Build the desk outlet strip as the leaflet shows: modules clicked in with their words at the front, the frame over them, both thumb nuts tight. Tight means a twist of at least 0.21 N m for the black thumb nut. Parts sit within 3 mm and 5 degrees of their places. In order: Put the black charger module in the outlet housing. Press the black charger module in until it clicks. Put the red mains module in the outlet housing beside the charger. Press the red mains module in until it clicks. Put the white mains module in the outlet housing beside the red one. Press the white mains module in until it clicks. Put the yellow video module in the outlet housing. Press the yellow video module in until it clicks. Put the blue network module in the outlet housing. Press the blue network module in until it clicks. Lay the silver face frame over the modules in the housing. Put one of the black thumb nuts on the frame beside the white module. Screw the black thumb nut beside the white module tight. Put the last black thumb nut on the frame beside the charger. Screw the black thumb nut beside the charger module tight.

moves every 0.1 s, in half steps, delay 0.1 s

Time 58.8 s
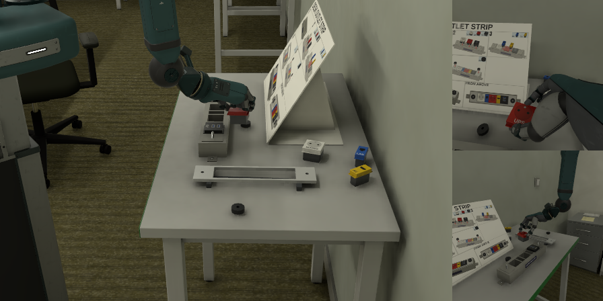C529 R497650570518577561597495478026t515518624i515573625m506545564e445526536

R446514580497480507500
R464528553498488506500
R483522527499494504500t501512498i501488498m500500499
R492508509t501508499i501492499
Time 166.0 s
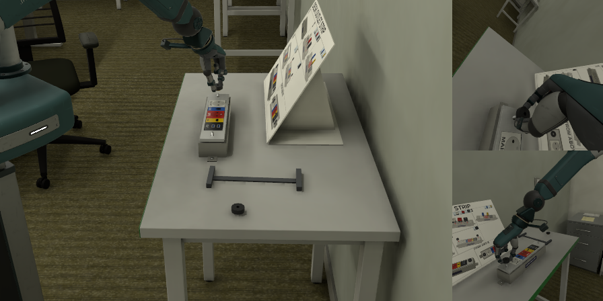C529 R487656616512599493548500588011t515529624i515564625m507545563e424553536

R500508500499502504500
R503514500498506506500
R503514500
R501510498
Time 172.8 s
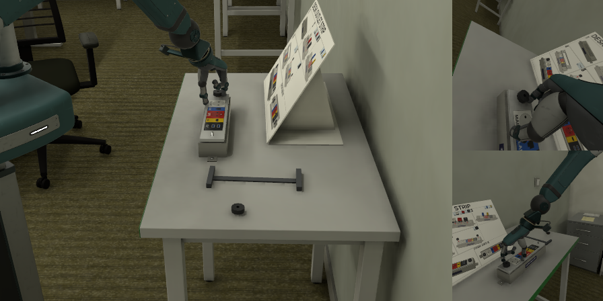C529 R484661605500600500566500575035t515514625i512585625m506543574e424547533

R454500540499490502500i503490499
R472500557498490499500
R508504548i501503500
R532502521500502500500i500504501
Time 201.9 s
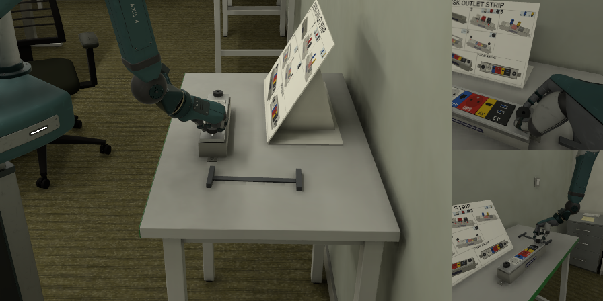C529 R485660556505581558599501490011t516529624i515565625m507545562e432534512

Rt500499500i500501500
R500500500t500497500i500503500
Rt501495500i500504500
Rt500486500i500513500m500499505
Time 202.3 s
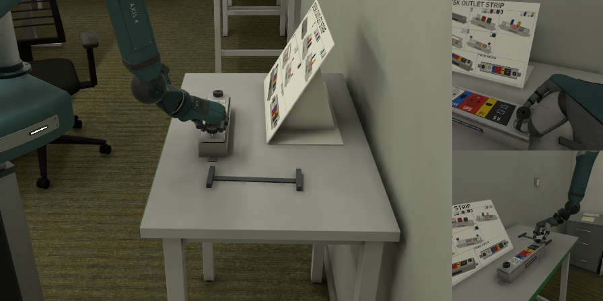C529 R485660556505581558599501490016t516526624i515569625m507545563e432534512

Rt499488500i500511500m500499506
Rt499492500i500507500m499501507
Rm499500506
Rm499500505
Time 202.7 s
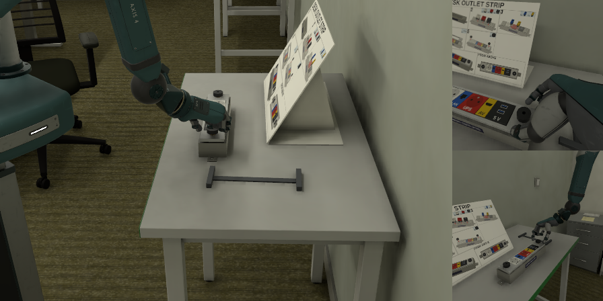C529 R485660556505581558599501490032t515515624i515579626m506544570e432534512

Rm500499504
R498500499
R497500500497498500500
R500500503485486496500
R501500506471472492500
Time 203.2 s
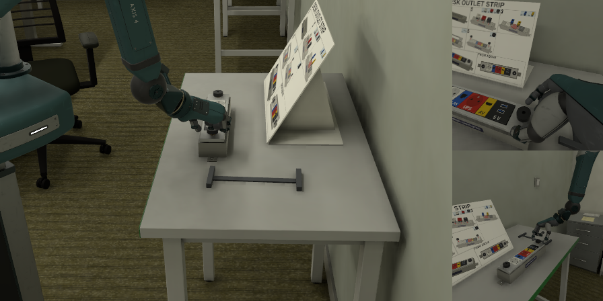C529 R485660556504582556600500492032t515515624i515579626m506543574e432534512

R501498506459460490500
R499498507455454489500
R499498507455450489500
R499498507456450487500
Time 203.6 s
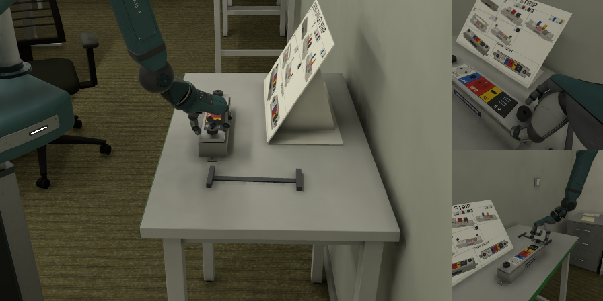C529 R484661556498595530597495523032t515515624i515579626m506543574e429531512

R499498507459450490500
R496500505464454491500
R488500498478472495500
R485500490
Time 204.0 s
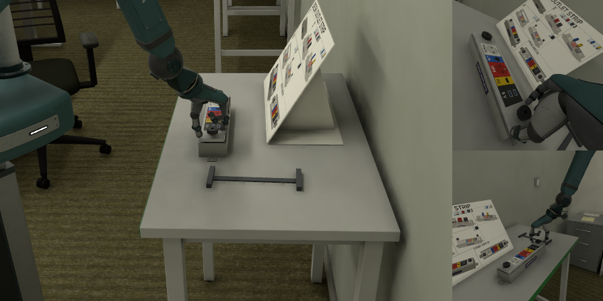C529 R484661556500600501583499556032t515515624i515579626m506543574e428530513

R488500477
R492500465500506500500
R483500463
R473500470i501495499
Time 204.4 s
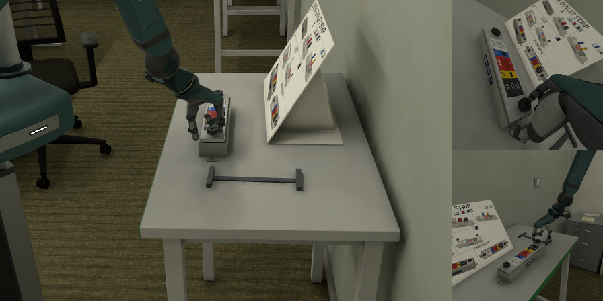C529 R482661551500600500583500555034t515515624i515584626m506543574e427528510

R462500487500498500500i501491499
R457500509500494500500i503489500
R465500536499490502500i504490500
R478500559499486502500i503493500
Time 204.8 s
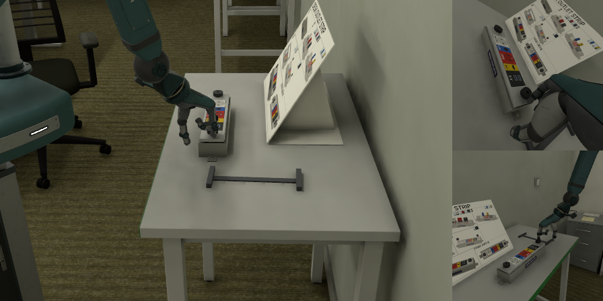C529 R476660548500600500583500556030t515515624i514576625m506543574e425527511

R508502550500492500500
R533502527500500500500i500503501
R538500500500504500500i499505501
R530498486500506500500
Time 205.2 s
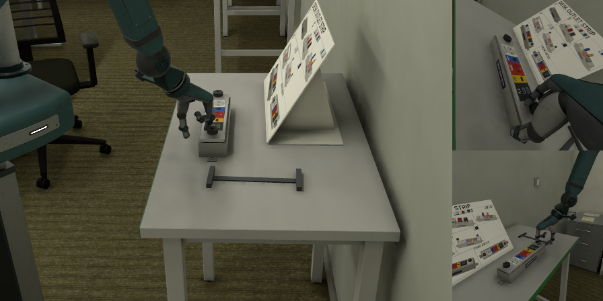C529 R478661556500600500580500559029t515515624i516574625m506543574e426529513

R520498472500508500500i498504500
R509500461501508498500
R492500460501506498500
R474500469i499494499
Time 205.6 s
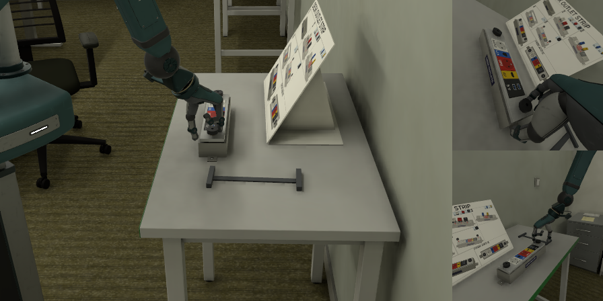C529 R482661551501600500583499556034t515515624i515585626m506543574e427528510

R462500487499498502500i500491499
R457500506499494502500i502488500
R463498532500490500500i503489500
R472498557500486500500i504485500
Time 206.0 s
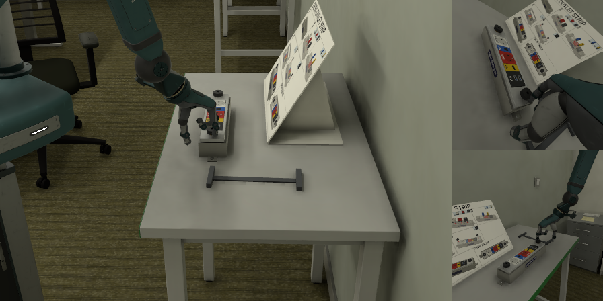C529 R477661547500600500583500555036t515515624i512588625m506543574e426527510

R488498565i505483500
R501498565498490499500i505483500
R503500554498492499500i505487499
R500502528498494499500i505486499
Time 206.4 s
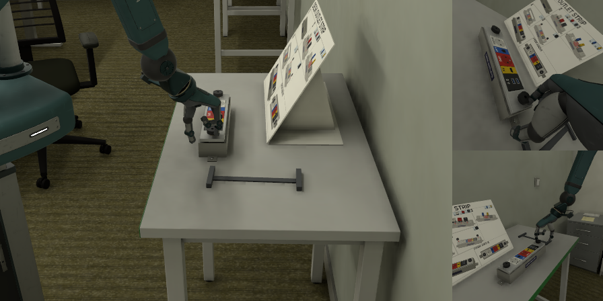C529 R482660553500600501583500556033t515515624i513582625m506543574e427529512

R500500487498500499500i503486499
R501498464500504500500
R485500462500504500500i499489499
R468502466i500486498
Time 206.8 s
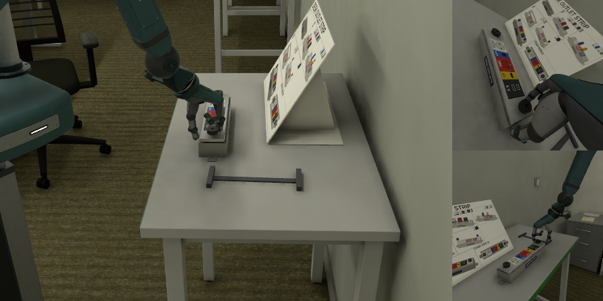C529 R483660552500600500583500555033t515515624i517582626m506543574e427528510

R454502483499496502500i501484498
R451500509499492502500
R467500538500490500500i500496499
R485500550500490500500i499508501
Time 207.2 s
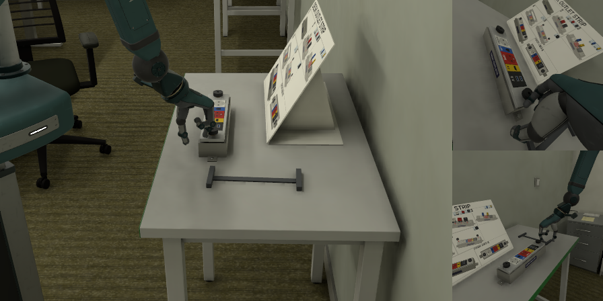C529 R475661550500600500582500557025t515515624i517567624m506543574e425527511

R512500539i498511501
R532498521500500500500i499510501
R537500502500504500500
R533500485500506500500
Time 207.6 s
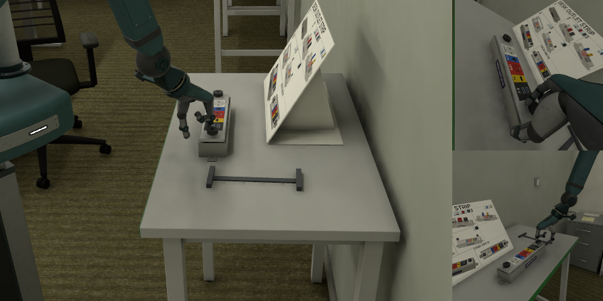C529 R478661556500600500580500559030t515515624i516576625m506543574e426529513

R521500471500508500500i498503500
R509500461500508500500i498501500
R489500460500506500500
R474500469i499495500
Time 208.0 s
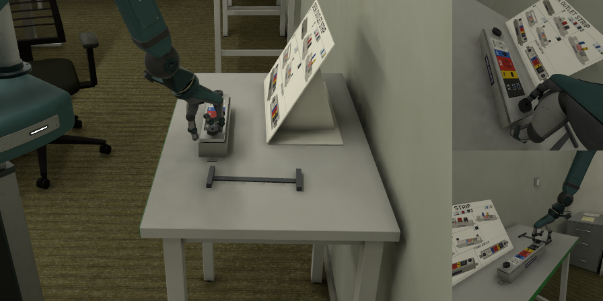C529 R482661551500600500583500556034t515515624i515585625m506543574e427528510

R463500485500498500500i501491500
R457500506500494500500i502489501
R462500534500490500500i503488501
R472500560500486500500i504486500
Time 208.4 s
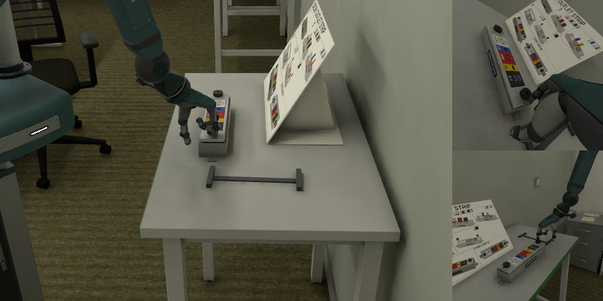C529 R477661547500600501583499555035t515515624i512586625m506543574e426527510

R491502568i504490500
R523502545497494500500i502502500
R536500506499502502500i500505500
R530498483500506500500i499506500
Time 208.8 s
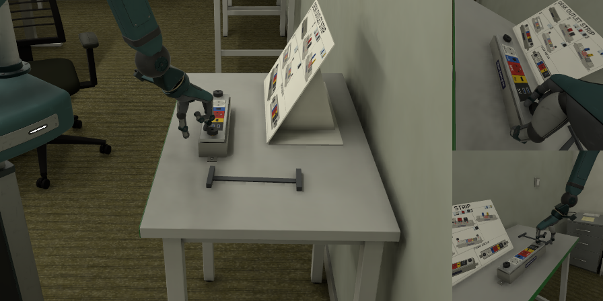C529 R478661557500600500580500559028t515515624i517572625m506543574e426529513

R515498476501506498500i498506500
R505500468500506500500i498502500
R495500462500506500500i498499500
R482500462i498494500
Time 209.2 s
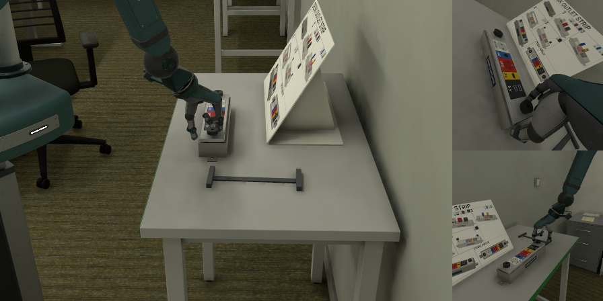C529 R482661552500600500583500556035t515515624i516586625m506543574e427528511

R464500468i499490500
R451500478500498500500i501488500
R451500512500492500500i502487500
R464500548500486500500i502495500
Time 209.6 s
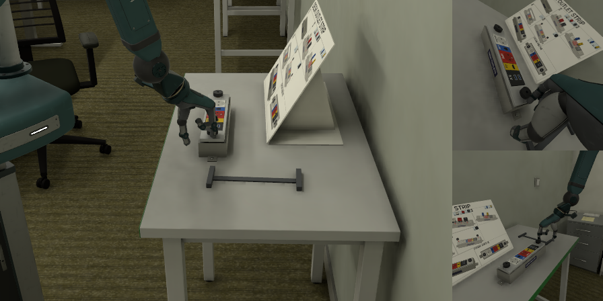C529 R474661547501600500583499556031t515515624i514578625m506543574e425526510

R500502551i501501500
R531500535i501503500
R540498512500504500500i500503500
R533498498500506500500
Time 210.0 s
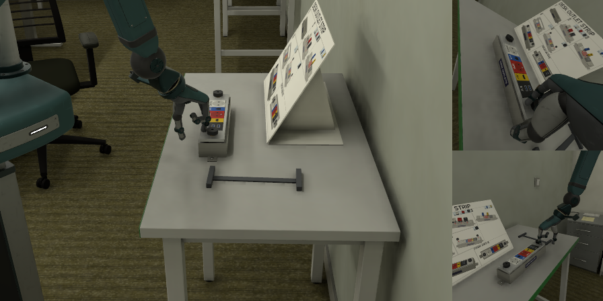C529 R476661556501600500580500560031t515515624i515578625m506543574e425528513

R518500494
Ri498502500
hold
Ri498500500
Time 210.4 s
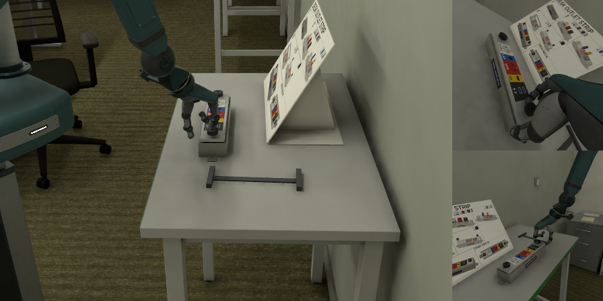C529 R479661556500600500581500559032t515515624i516580626m506543574e426529513

Ri498499500
R505500491500502500500i498498500
R512500479500506500500
R512500466500508500500i498497499
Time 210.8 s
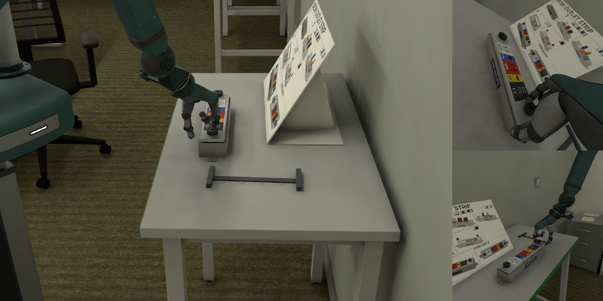C529 R480661555500600500581500558033t515515624i516582626m506543574e427529512

R499500460i498494499
R482500462500504500500i499491499
R464500465i501488500
R450500482499498502500i502486500
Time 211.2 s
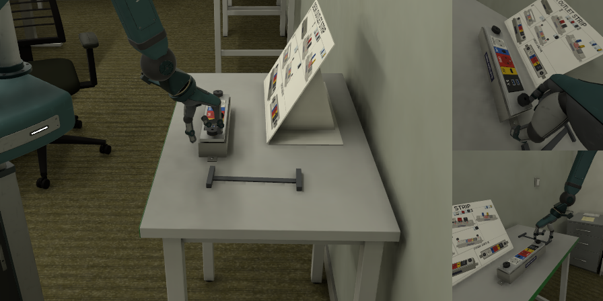C529 R479661548501600500584499555035t515515624i512586625m506543574e427527509

R451500522499490502500i502488500
R472500550500486500500i501499500
R508502548i501504500
R533500529500500500500
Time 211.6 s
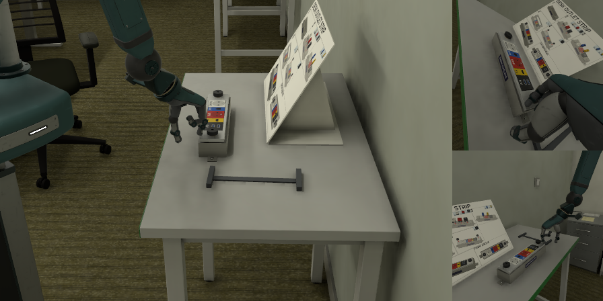C529 R472661553500600500580500560029t515515624i515574625m506543574e424527513

R538498508500504500500
R533498494500506500500
R528500479500508500500
R521500465500508500500i498503500
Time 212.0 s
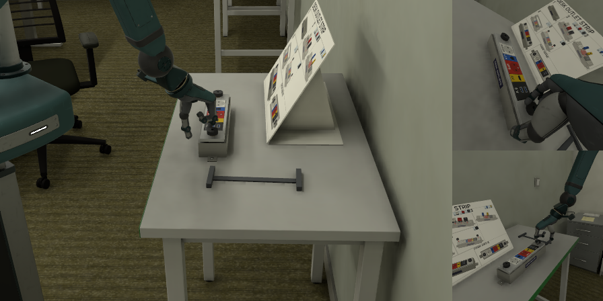C529 R479661556500600500581500558031t515515624i517578625m506543574e427529513

R504500457500508500500i498498500
R482500459i497493500
R462500464i498489500
R450502480500498500500i501485500
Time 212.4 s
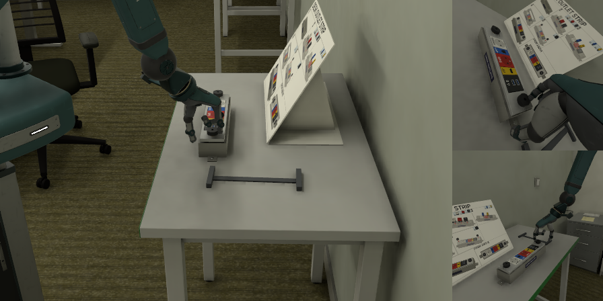C529 R479661548500600500584500555037t515515624i512589625m506543574e427527509

R452500521500490500500i503485500
R471500551500486500500i502496500
R506502549i501502500
R533500529i500504500
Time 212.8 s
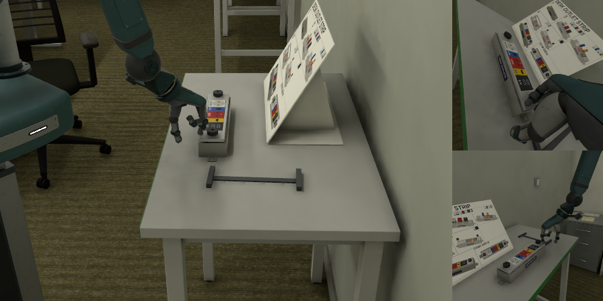C529 R472661553500600500580500560029t515515624i515575625m506543574e424527513

R539498509500504500500
R531498497500504500500
R518500494500504500500i499502500
hold
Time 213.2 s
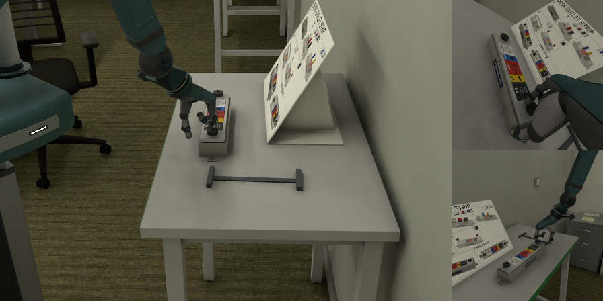C529 R479661556500600500581500559030t515515624i517577625m506543574e426529513

Ri498502500
hold
Ri498499500
R504500488500502500500
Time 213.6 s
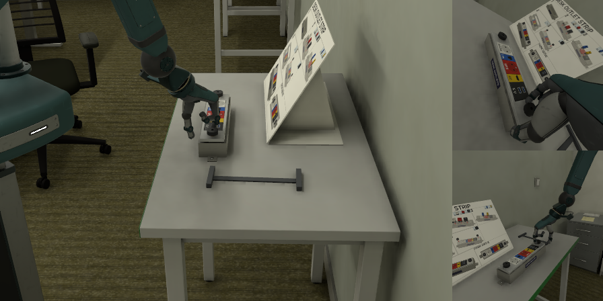C529 R479661556500600500581500558032t515515624i516581625m506543574e426529513

R514500473500506500500i498497500
R514500460500508500500
R500500456500508500500i498492500
R479500462i500491500
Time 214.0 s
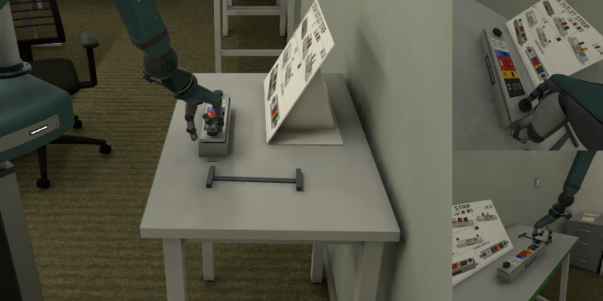C529 R482661551500600500583500555034t515515624i513585625m506543574e427528510

R461500468i501491500
R453500488499496502500i502492500
R459498526499490502500i501499500
R478500549500488500500i501502500
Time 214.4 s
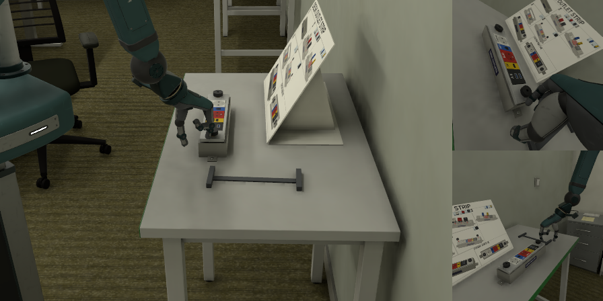C529 R474661547500600500583500556030t515515624i514575625m506543574e425526511

R512500546
R534500528500500500500i500502500
R539500506500504500500
R532500495500506500500i499504500
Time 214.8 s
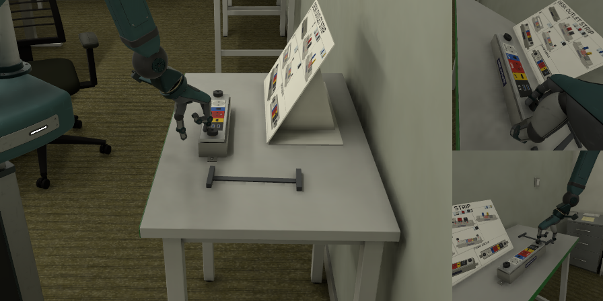C529 R476661555500600500581500559029t515515624i517574625m506543574e426528513

Ri498507500
Ri497508500
R507500488i497506500
Ri497501500
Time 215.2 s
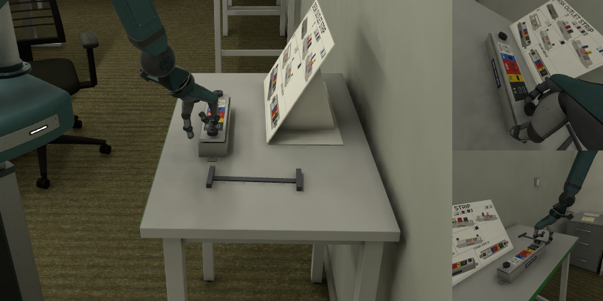C529 R479661555500600500581500558033t515515624i517582625m506543574e426529513

Ri497498500
R506500487i497496500
R513500474500506500500i498494500
R511500465500508500500i498493500
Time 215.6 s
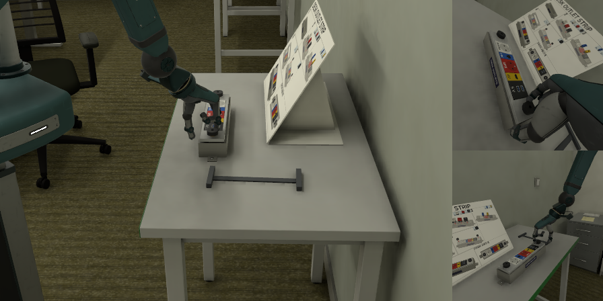C529 R480661554500600500582500557035t515515624i514586626m506543574e427529512

R496500461500506500500i499491500
R477500465i500490499
R458500469i502490499
R454500491500496500500i502492499
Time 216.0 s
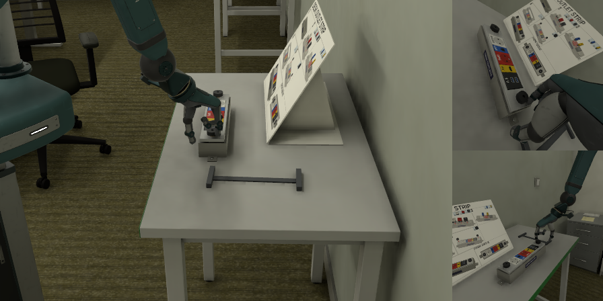C529 R479661547500600500584500554032t515515624i513579625m506543574e426527509

R459500528500490500500i501499500
R481500549499488502500i501503501
R516500544
R538500526500500500500
